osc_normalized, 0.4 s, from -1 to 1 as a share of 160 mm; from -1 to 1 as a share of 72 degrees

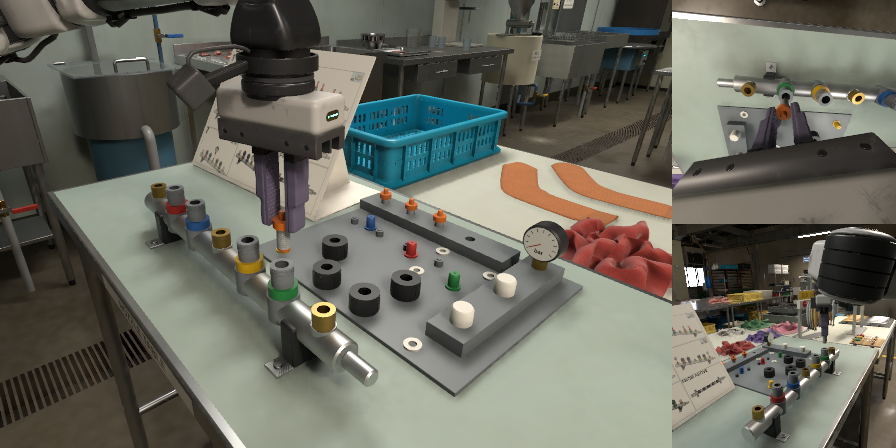R 544 -40 159, -1 1 -100, -13 99 1, 20. Base. Camera 262 -335 351, 70 56 -45, 63 -78 1

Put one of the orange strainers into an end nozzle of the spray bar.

[-0.003, 0.010, -0.120, 0.000, 0.000, 0.000, 0.75, 0.000, 0.000, 0.000]
